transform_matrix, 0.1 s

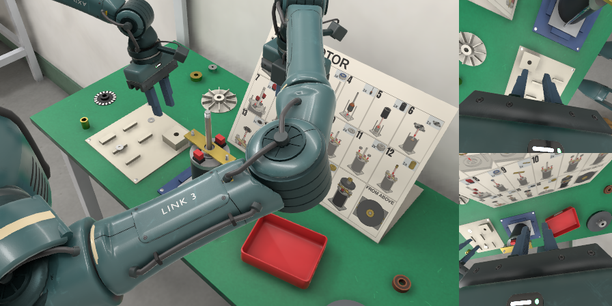R 557 -171 1041, -1 0 -100, 2 -100 0, 26. L 475 115 921, 4 -21 -98, -98 -19 0, 30. Base. Camera 39 -546 1587, 48 49 -73, 72 -70 0
right matrix: 1.000 0.018 -0.008 0.557 0.018 -1.000 -0.001 -0.171 -0.008 0.001 -1.000 1.041; gripper: 0.026
left matrix: 0.184 -0.982 0.039 0.475 -0.959 -0.188 -0.210 0.115 0.213 0.002 -0.977 0.921; gripper: 0.030
base: 0.000 0.000 0.000

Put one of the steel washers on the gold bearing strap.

right matrix: 1.000 0.018 -0.009 0.557 0.018 -1.000 -0.002 -0.171 -0.009 0.002 -1.000 1.041
left matrix: 0.241 -0.970 0.022 0.486 -0.965 -0.242 -0.099 0.161 0.101 0.003 -0.995 0.886
